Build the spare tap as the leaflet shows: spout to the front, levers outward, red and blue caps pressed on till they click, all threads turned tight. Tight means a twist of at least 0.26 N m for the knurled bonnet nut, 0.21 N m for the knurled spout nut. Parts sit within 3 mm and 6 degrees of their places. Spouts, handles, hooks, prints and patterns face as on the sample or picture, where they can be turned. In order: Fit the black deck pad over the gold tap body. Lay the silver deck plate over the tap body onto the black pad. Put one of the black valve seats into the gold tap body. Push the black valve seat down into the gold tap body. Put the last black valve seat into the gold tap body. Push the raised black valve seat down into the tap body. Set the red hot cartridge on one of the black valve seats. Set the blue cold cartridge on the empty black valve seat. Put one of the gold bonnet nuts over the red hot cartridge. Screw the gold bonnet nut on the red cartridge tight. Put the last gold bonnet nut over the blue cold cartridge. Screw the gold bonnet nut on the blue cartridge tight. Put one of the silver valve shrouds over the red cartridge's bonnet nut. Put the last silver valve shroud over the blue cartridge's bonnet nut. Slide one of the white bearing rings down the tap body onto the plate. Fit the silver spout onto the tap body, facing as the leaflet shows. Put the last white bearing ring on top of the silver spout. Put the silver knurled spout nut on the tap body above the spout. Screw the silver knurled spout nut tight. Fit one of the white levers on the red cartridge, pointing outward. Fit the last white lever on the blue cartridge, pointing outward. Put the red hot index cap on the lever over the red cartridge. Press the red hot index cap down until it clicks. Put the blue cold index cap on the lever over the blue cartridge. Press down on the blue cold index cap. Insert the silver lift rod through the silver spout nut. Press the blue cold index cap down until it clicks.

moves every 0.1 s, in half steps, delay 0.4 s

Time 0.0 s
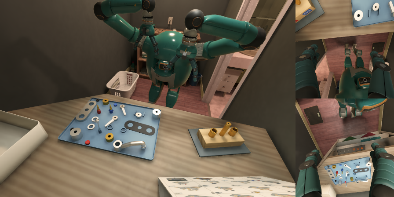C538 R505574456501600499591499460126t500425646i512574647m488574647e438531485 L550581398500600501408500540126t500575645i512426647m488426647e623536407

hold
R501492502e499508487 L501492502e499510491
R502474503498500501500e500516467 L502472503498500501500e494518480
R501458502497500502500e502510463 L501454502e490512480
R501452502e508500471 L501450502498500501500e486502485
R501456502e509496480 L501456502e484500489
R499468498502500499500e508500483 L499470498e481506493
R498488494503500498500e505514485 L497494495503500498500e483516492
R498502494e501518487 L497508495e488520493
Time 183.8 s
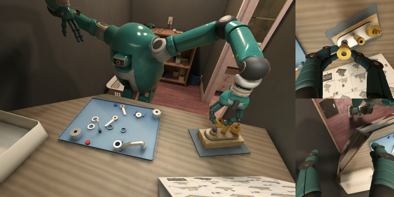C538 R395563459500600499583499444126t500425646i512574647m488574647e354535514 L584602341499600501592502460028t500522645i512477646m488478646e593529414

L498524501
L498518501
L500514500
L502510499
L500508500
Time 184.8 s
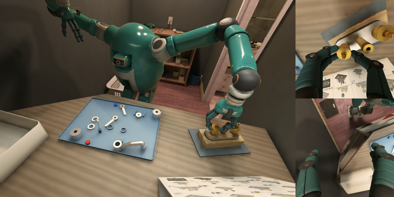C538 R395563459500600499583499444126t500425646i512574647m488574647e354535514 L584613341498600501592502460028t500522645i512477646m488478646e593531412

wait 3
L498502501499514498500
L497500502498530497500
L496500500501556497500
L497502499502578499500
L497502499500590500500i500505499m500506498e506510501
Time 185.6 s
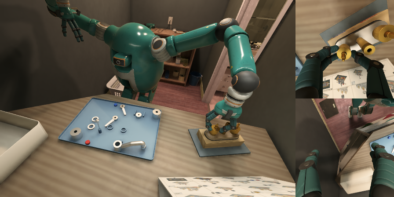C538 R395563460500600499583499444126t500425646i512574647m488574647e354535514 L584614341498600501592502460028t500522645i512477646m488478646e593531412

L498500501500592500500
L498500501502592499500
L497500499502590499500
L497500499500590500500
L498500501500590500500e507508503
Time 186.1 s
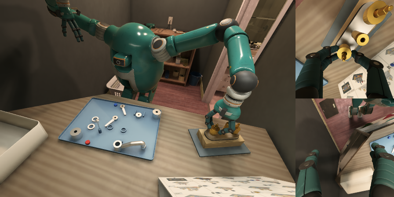C538 R395563460500600499583499444126t500425646i512574647m488574647e354535514 L584614341500600500556500417028t500523645i512478646m488479646e594532412

L498500501500590500500
L498500501500584500500t500493498i500505499m500504499
L498502501500550500500t500498500i500502500m500502500
L498502501500504500500t500501500i500499500m500499500
L500502500500452500500t500502500i500498500m500498500
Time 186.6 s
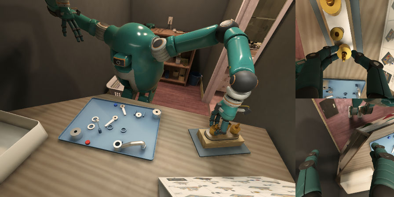C538 R395562460500600499583499444126t500425646i512574647m488574647e354535514 L584614341500600500475500403028t500523645i512478646m488479646e595533412

L500502500500410500500t500503500i500497500m500497500
L502500499500392500500e499498498
L502498499498388501500i500499500m500499500
L502500499498388501500m500499500
L501500502500390500500
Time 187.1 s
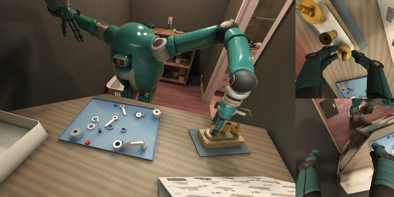C538 R395563460500600499583499444126t500425646i512574647m488574647e354535514 L584614342500600500453500412031t500524646i512476647m488477646e595533412

L500500500500390500500e497496499
L501500502498394501500t500495500i500505500m500504500
L501500502498426501500t500494500
L501498502500460500500t500499500i500505500m500505500
L500500500500480500500t500500499i500505500m500505500
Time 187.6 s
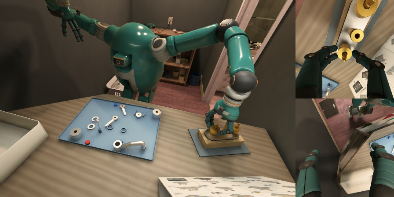C538 R395563460500600499583499444126t500425646i512574647m488574647e354535514 L584614342500600500552500415035t500527646i512474647m488475646e594532412

Lt500496499i500502500m500501500
L500500500500512500500t500491498i500503499m500502499
L500500500500536500500t500487496i500506497m500505498
L500500500502568499500t500487496i500508497m500506498
L497500499502596499500e506512501
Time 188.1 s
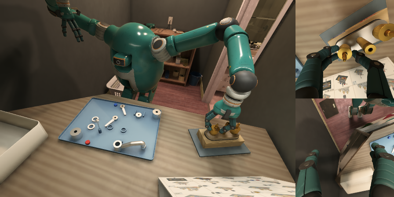C538 R395563459500600499583499444126t500425646i512574647m488574647e354535514 L584614342500600500591500458030t500526646i512478647m488479647e593530412

L497500499502608499500m500506498
L497500499500610500500
L497500499500612500500
L497500499502612499500
L497500499502612499500e507510503
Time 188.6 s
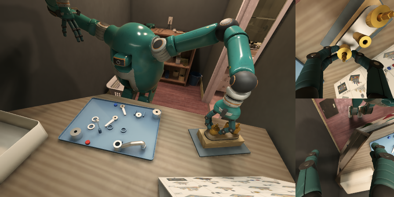C538 R395563459500600499583499444126t500425646i512574647m488574647e354535514 L584614342500600500562500422028t500523646i512479647m488479646e594532412

L497500502500604500500
L498500501500564500500
L498500501500522500500
L498498501500504500500
hold
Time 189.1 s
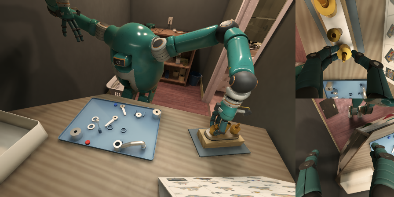C538 R395562459500600499583499444126t500425646i512574647m488574647e354535514 L584614341500600500464500407027t500523646i512478647m488479646e595534412

Lt500492498i500507498m500506499
L498500501500496500500t500497499i500502499m500502499
L498500501500484500500t500501500i500499500m500499500
L498500501500448500500t500502500i500498500m500498500
L500500500500410500500t500503500i500497500m500497500
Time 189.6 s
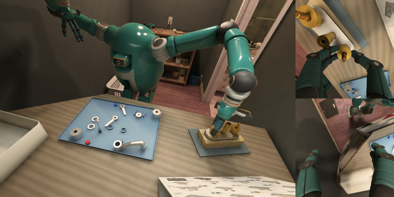C538 R395563459500600499583499444126t500425646i512574647m488574647e354535514 L584614341500600500439500421027t500523645i512478647m488478646e595534413

L502500499500392500500e499496498
L502500499498388501500
L502500499498388501500
L501500502500390500500
L500498500498390501500e497496502
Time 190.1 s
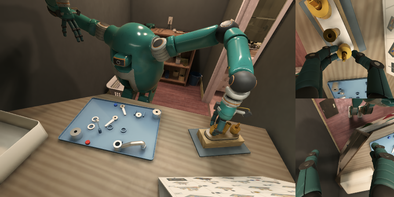C538 R395563460500600499583499444126t500425646i512574647m488574647e354535514 L584614342500600500472500404032t500525646i512476647m488476646e595533412

L501500502498396501500t500495500i500505500m500504500
L501500502500426500500t500494500
L503498501500458500500t500499500i500505500m500504500
L500500500500480500500i500505500m500504500
Lt500497499i500501500m500500501
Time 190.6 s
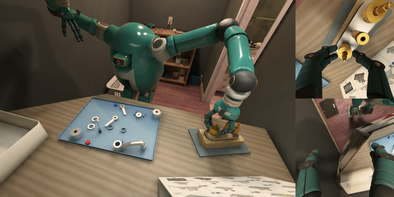C538 R395563459500600499583499444126t500425646i512574647m488574647e354535514 L584614341500600500568500427035t500527646i512474647m488475646e594531412

L500500500500512500500t500492498i500503499m500502499
L500500500500534500500t500488497i500505498m500505498
L500500500500568500500t500487496i500508497m500507497
L497500499502596499500m500507498e507510500
L497500499502608499500
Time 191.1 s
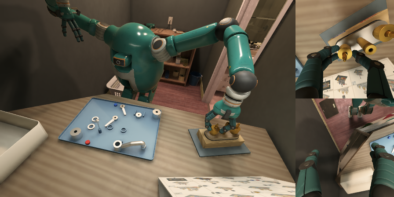C538 R395563460500600499583499444126t500425646i512574647m488574647e354535514 L584614342500600500591500459030t500526646i512479647m488478647e593531412

L497500499500612500500
L497500499500612500500
L498500501502612499500e506510501
L498500501502610499500
L497500499500602500500t500492498i500506499m500505499
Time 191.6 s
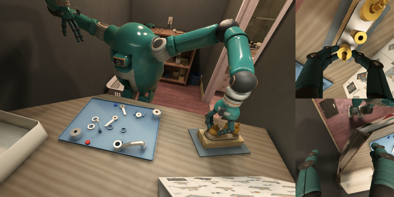C538 R395562459500600499583499444126t500425646i512574647m488574647e354535514 L584614341500600500545500411028t500524646i512478647m488479646e594532412

L498500501500562500500t500497499i500502499m500502499
L498500501500510500500t500501500i500499500m500499500
L500500500500452500500t500503500i500498500m500498500
L500500500500410500500t500503500i500497500m500497500e498498501
L502500499500392500500m500498500
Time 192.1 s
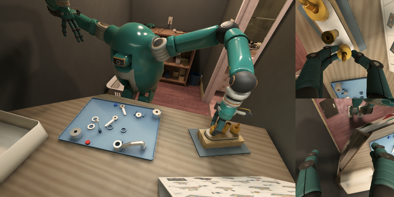C538 R395563459500600499583499444126t500425646i512574647m488574647e354535514 L584614341500600500448500415028t500523646i512478647m488478646e595534412

L502500499498390501500
L502500499498390501500
L501500502500390500500m500499500e497496499
L501498502500388500500
L500500500498394501500t500495500i500505500m500504500
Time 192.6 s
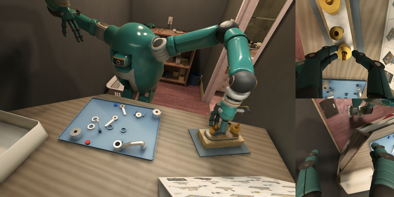C538 R395563460501600499583499444126t500425646i512574647m488574647e354535514 L584614341500600500492500400035t500527646i512475647m488475646e595533412

L500500500498426501500t500494500i500506500
L500500500500460500500t500499500m500505500
L501500502500480500500i500506500m500505500
Li500501499m500505500
L500500500500512500500t500496499i500502499m500501500
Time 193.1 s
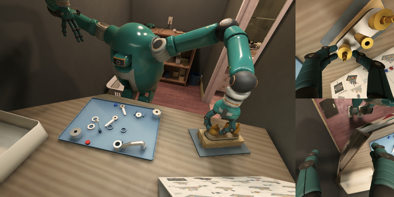C538 R395563459500600499583499444126t500425646i512574647m488574647e354535514 L584614342500600500581500442034t500526646i512475647m488475646e594531412

L502500499500536500500t500491498i500504499m500502499
L502500499502568499500t500490497i500506498m500503498e507510500
L499500498502596499500m500504498
L497500499500608500500i500507498m500506498
L497500499500612500500
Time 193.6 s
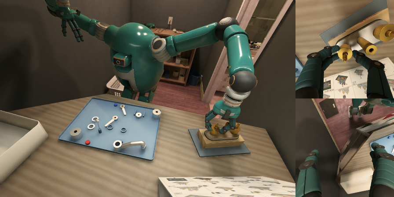C538 R395563460501600499583499444126t500425646i512574647m488574647e354535514 L584614342500600500590500456029t500526646i512479647m488480647e593530412

L497500499502612499500e506510501
L497500499502612499500
L497500499500612500500
L497500499500602500500t500491497i500509497m500507498
L497500499500564500500t500490497m500508498
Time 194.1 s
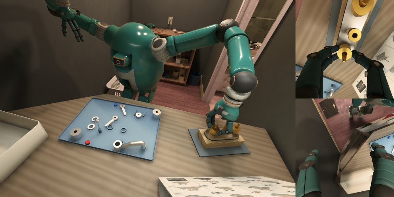C538 R395563460500600499583499444126t500425646i512574647m488574647e354535514 L584615342500600500526500403027t500524646i512479647m488479646e594532412

L497500499500524500500i500510497
hold
hold
L497498499500494500500t500493498i500507498m500506498
L497498499500484500500t500498499i500503499m500502499
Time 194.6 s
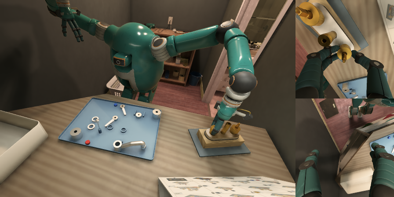C538 R395563460500600499583499444126t500425646i512574647m488574647e354535514 L584615342500600500440500420027t500523645i512479647m488479646e595534412

L497500499498448501500t500501500i500499500m500499500e501502502
L499500498498410501500t500502500i500498500m500498500
L500498500498390501500t500503500i500497500m500497500
L500500500498388501500
L500500500500388500500e497496499
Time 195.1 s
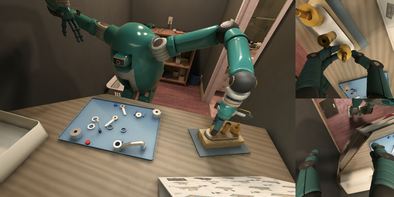C538 R395563459500600499583499444126t500425646i512574647m488574647e354535514 L584615342500600500442501418028t500523645i512479647m488479646e595534412

L503500501501388502500i500499500m500499500
L503500501498388501500m500499500
L501500502498396501500t500496500i500505500m500504500
L499500503500426500500t500495500m500505500
L500498500500460500500t500501500i500506500
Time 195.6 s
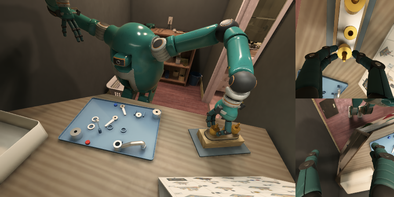C538 R395563460500600499583499444126t500425646i512574647m488574647e354535514 L584615341500600500533500406034t500527645i512475647m488475646e594532412

L500500500500480500500t500501500i500506500m500505500
Li500501500m500505500
L502500499500512500500t500497499i500502499m500501499e506508501
L502500499500536500500t500493498i500505498m500503498
L502500499500568500500t500491498i500507498m500504498
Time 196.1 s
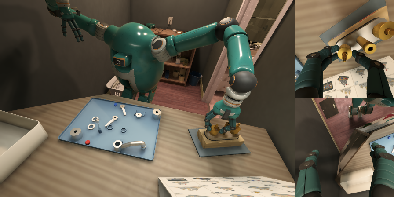C538 R395563459500600499583499444126t500425646i512574647m488574647e354535514 L584614342500600500590500456030t500526646i512479647m488479647e593530412

L499500498502596499500i500507498m500505499
L499500498502608499500t500494499m500505499
L499500498500612500500
L499500498500612500500t500494498e507510503
L497500499500612500500i500508497m500506498
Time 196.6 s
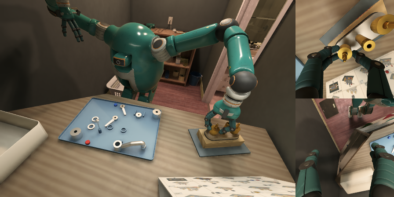C538 R395563459500600499583499444126t500425646i512574647m488574647e354535514 L584615342500600500577500436028t500525645i512480647m488480646e594531412

L497500499500610500500t500493498i500509497m500507498
L497500499502602499500t500494499i500507498m500506499
L497500499500562500500t500498500i500502500m500502500
L497500499500510500500t500501500i500499500m500499500
L497500499500452500500t500503500i500498500m500498500e502504499
